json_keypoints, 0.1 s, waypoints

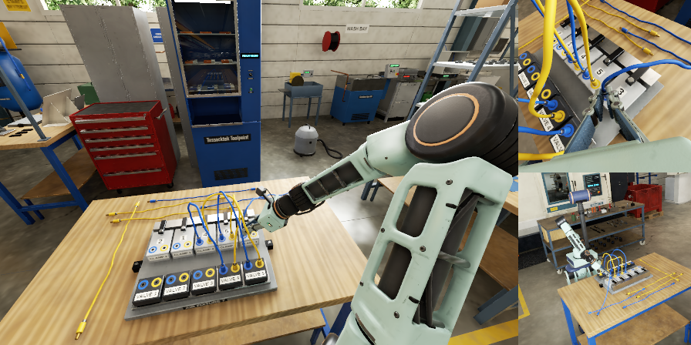R 490 64 105, 35 54 -76, 86 -51 3, 9. Base. Head -12 33. Camera 6 117 670, 82 -17 -55, -20 -98 0
{"arm": {"points": [447.3, -1.5, 195.9, 477.5, 71.2, 104.2, 502.0, 56.6, 105.1]}, "base": [0.0, 0.0, 0.000], "head": [-0.202, 0.584]}

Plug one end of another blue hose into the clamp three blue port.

{"arm": {"points": [448.3, -1.1, 184.5, 481.2, 69.0, 92.2, 498.3, 58.7, 92.7]}, "base": [0.0, -0.2, 0.000]}
